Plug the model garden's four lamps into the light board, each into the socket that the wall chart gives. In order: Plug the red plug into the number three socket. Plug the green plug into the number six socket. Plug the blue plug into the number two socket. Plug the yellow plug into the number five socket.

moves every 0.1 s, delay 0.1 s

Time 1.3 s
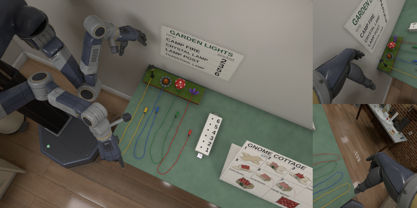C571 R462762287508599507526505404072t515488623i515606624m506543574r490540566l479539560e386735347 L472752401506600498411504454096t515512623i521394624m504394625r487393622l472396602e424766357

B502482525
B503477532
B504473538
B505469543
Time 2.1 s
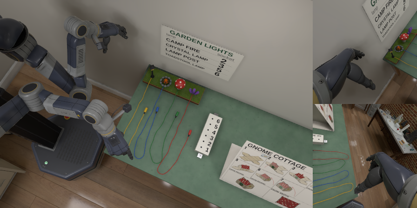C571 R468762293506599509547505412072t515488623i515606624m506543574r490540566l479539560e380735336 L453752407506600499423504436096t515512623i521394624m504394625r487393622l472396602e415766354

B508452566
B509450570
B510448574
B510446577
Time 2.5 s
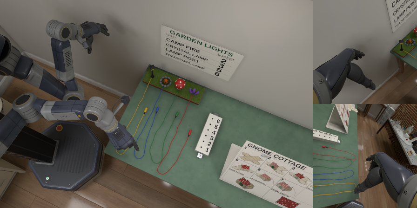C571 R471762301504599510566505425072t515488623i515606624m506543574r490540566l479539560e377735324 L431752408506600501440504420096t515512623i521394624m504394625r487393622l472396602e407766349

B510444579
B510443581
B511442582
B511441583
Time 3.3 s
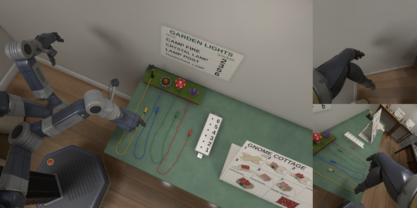C571 R473762321499599511594505466072t515488623i515606624m506543574r490540566l479539560e380735295 L386752395505600504486504401096t515512623i521394624m504394625r487393622l472396602e394766331

B511443580
B510445578
B509447576
B509449573
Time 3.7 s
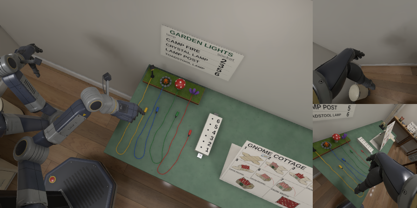C571 R471762330496599510599505490072t515488623i515606624m506543574r490540566l479539560e386735282 L368752381504600505511504401096t515512623i521394624m504394625r487393622l472396602e391766321

B509451570
B508453565
B507456561
B507460557
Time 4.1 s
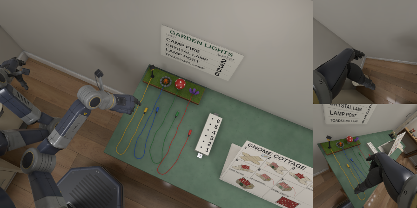C571 R467762337494599509600505509072t515488623i515606624m506543574r490540566l479539560e394735273 L357752367503600505529504404096t515512623i521394624m504394625r487393622l472396602e391766312

B506464552
B505467547
B504471541
B504475535
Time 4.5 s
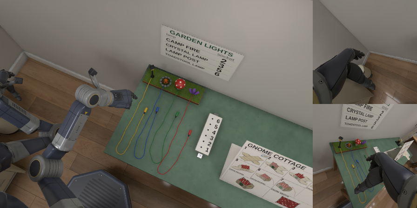C571 R463762342493599508596505526072t515488623i515606624m506543574r490540566l479539560e402735267 L349752352502600506546504411096t515512623i521394624m504394625r487393622l472396602e392766305

B503479530
B502483524
B501487517
B501492510
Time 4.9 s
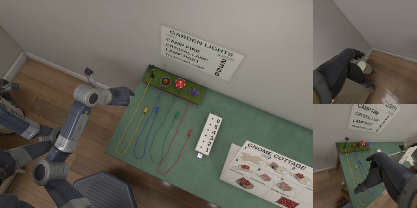C571 R460762345492599507594505534072t515488623i515606624m506543574r490540566l479539560e406735264 L346752345502600506553504415096t515512623i521394624m504394625r487393622l472396602e393766301

B500497505
hold
hold
hold
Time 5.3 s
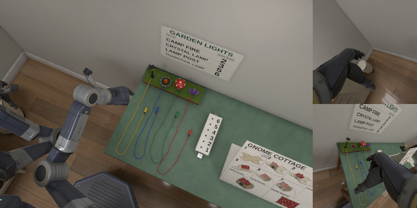C571 R459762345492599507593505536072t515488623i515606624m506543574r490540566l479539560e407735263 L345752344502600506554504416096t515512623i521394624m504394625r487393622l472396602e393766300

hold
hold
R501501498 L501501498
R500507499e501508501 L500507498e500508500
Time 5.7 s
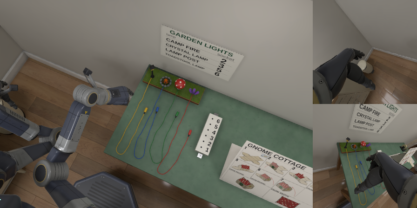C571 R460762345492599507593505536072t515488623i515606624m506543574r490540566l479539560e407735263 L345752344501600506554504416096t515512623i521394624m504394625r487393622l472396602e393766300

R500515499e501515501 L500514499e500515501
R500517499e501518501 L500517499e500518502
R501513499e501514501 L501513499e500515501
R501506498 L501506498e500507500
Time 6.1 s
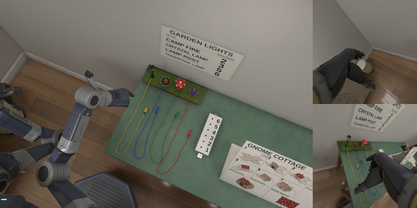C571 R459769345492599507593505536072t515488623i515606624m506543574r490540566l479539560e407741263 L345759344502600506554504416096t515512623i521394624m504394625r487393622l472396602e393771300

hold
hold
hold
hold
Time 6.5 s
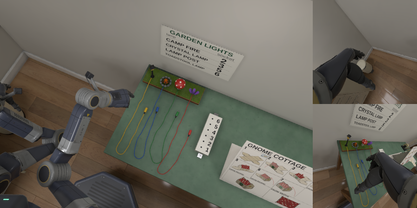C571 R459769345492599507593505536072t515488623i515606624m506543574r490540566l479539560e407742263 L345759343502600506554504416096t515512623i521394624m504394625r487393622l472396602e393773300

R509501495502502499500t500503501i500497501
R520501491504505499500t500511501i500489501
R531501486506508499500t500511501i500489501
R540502481507511498500t500511500i500488497
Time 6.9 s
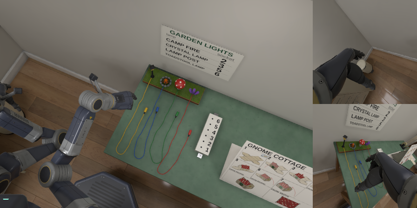C571 R465770343494599512595502531060t515495625i515597625m506543574r490540566l479539560e407744263 L345760344502600506554504416096t515512623i521394624m504394625r487393622l472396602e393773300

R546506478508513497500t500509496i500487488e506515498
R549508478510513497500t500511490i501486483e507516498
R550511478510513497500t501512483i501489486e510519498
R550513478510512497500t501509486i501490494e513520498
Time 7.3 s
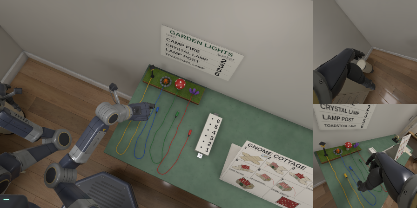C571 R486773334501597525599496512036t516510618i516579611m506543574r490540566l479539560e410751261 L345760344502600506554504416096t515512623i521394624m504394625r487393622l472396602e393773300

R549516478510512497500t501511492i501490499e514521497
R548519478511512497500t500511497i500495500e515522496
R547522478511511497500t500507500i500499500e516521496
R545524479511511497500t500503499i501495498m500500499r500500499l500500499e516521495
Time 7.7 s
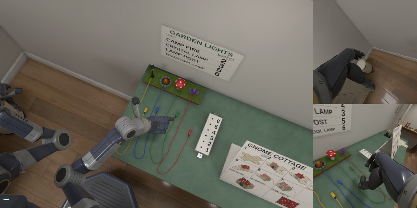C571 R507781325511591539599491493018t517523607i517569608m506543574r490540566l479539560e416760260 L345759344502600506554504416096t515512623i521394624m504394625r487393622l472396602e393773300

R543528480512511498500t500497500i500497500m500501500r500500499l501500500e517521494
R541532481512511499500t500502500r500501500
R537537483513511499500t500502499i500498499
R532541484514511500500t501511497i502490496m500500498r500500498l500500498
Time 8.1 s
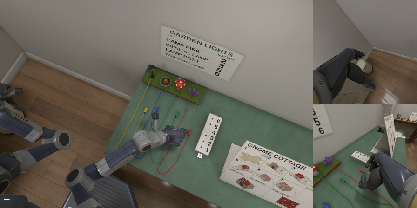C571 R527794318521583552596491475016t517524607i517567608m506544574r490540566l479539559e423769257 L345759344502600506554504416096t515512623i521394624m504394625r487393622l472396602e393773300

R523541487513510501500t500501500i500499500m500499500r500499500l499500500
R515538491511509501500t500499501i499504502l500500501
R507528496508506501500m500500502r500500501l500500501
R502518498505504501500
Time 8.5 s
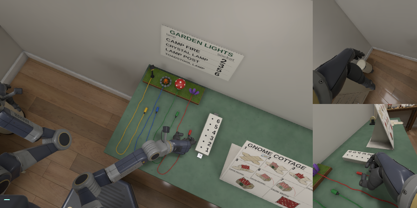C571 R536811314528572563592498461012t517527606i517566607m506543574r490540566l479539560e429776253 L345759343501600506554504416096t515512623i521394624m504394625r487393622l472396602e393773300

R500508499
R499502499
hold
hold
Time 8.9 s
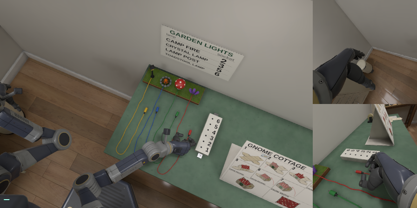C571 R536814314529571564591500458014t517527606i517567608m506544575r490540566l479539560e429777252 L345759344501600506554504416096t515512623i521394624m504394625r487393622l472396602e393773300

hold
hold
R500499499
R500499498
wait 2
R500499499
hold
R502502501498500501500
R505508504494499503500
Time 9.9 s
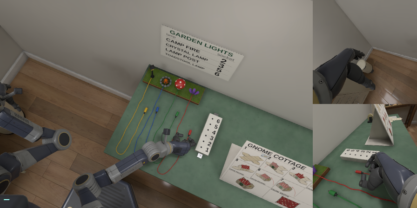C571 R536814313529571564591500458014t517527606i517567608m506544575r490540566l479539560e429777252 L345759344501600506554504416096t515512623i521394624m504394625r487393622l472396602e393773300

R507513508490499504500
R510518512486499506500
R511519512486498506500
R510517508490498504500
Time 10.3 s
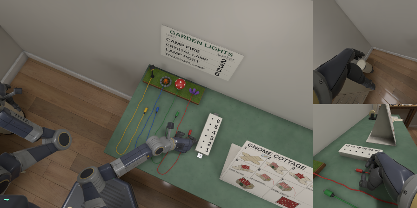C571 R539820317523581553592500460014t517527606i517567608m506544575r490540566l479539560e435774260 L345759344502600506554504416096t515512623i521394624m504394625r487393622l472396602e393773300

R507514504494499502500
R504511502e509497506
R504512499
R505511498i500501500
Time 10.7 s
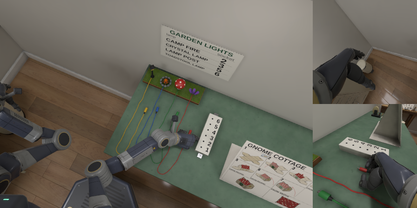C571 R541826320520587544592499462014t517527606i517567608m506544575r490540566l479539560e441772265 L345759343502600506554504416096t515512623i521394624m504394625r487393622l472396602e393773300

R505511498i500502500
hold
R505511497t499499502
Rt499498502i500503501
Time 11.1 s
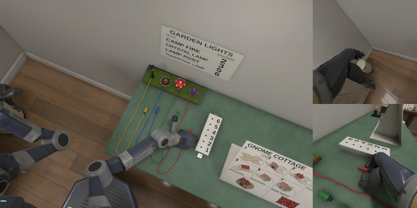C571 R542827320521587545592498461012t518527605i518566607m506543574r490540566l479539560e442772265 L344760343502600506554504416096t515512623i521394624m504394625r487393622l472396602e393773299

Rt498498503i499504501
hold
Rt498497504i499505502
hold
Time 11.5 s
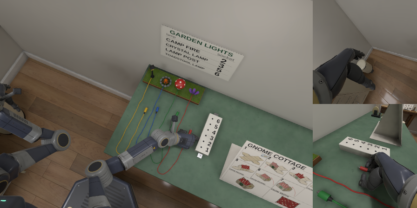C571 R542827320521587545592498461012t518527605i518566607m506543574r490540566l479539560e442772265 L344760343502600506554504416096t515512623i521394624m504394625r487393622l472396602e393773299

R504509497t499503502i500497501
R504507497i500496501
R503506497t499504501i500496501
R502505497t499504501i500495501
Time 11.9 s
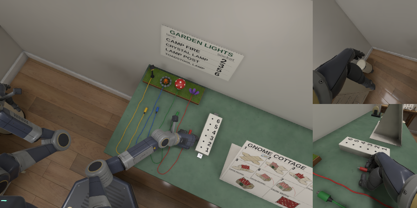C571 R542827320520587545592498461011t518528606i518564607m506543574r490540566l479539560e442772265 L345760343502600506554504416096t515512623i521394624m504394625r487393622l472396602e393773299

R500504497i501496500
Rt499503500i501495500
Rt499503500i501495500
Rt499501500i499500500
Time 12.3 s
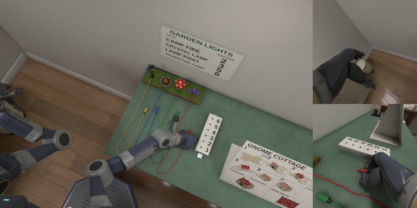C571 R543827320520587545592499461004t519532606i519558608m506544575r490540566l479539560e442771265 L345760344502600506554504416096t515512623i521394624m504394625r487393622l472396602e393773300

Rt499503499i500497499m500500499r500500499l500500499
Rt499507497i501493497m500500497r500500497l500500497
R500500497t500510496i502491496l501500497
R500495497i502491496m500500497r500500497
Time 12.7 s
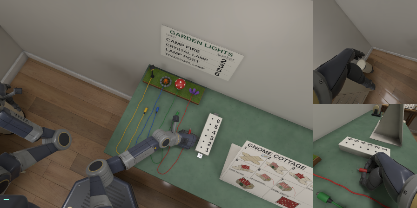C571 R543827320519587545592499461002t519533606i519557607m506544573r490540565l478539558e442771265 L345759344502600506554504416096t515512623i521394624m504394625r487393622l472396602e393773300

R501488498500499499500i501491495m500500497r500500497l501501498
R503482498499496497500t500507497i500494497m500500497l501500498
R505480498499493495500t500504498i500496498m500500497r500500497l500500498
R506481497499492493500m500500497r500500497l500500498
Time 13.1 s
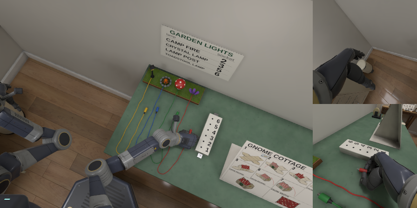C571 R543822319520587544593497464001t518534607i519556607m506544569r491540561l479540555e441771265 L345759344501600506554504416096t515512623i521394624m504394625r487393622l472396602e393773300

R506485497499493493500m500500497l500500498
R505489498499495495500m500500497r499501498l500501498
R503493499499497498500e500499501
R501497499500498499500e500498502
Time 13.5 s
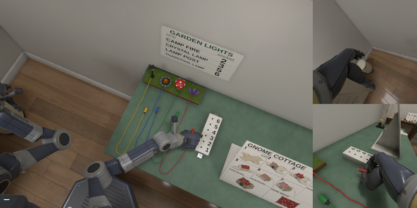C571 R546816319523586545596488474002t518533607i519556608m506544565r490540558l479540553e440773263 L345759343501600506554504416096t515512623i521394624m504394625r487393622l472396602e393773300

Rm500501499r500502499l500501499
hold
hold
R501492499499497497500
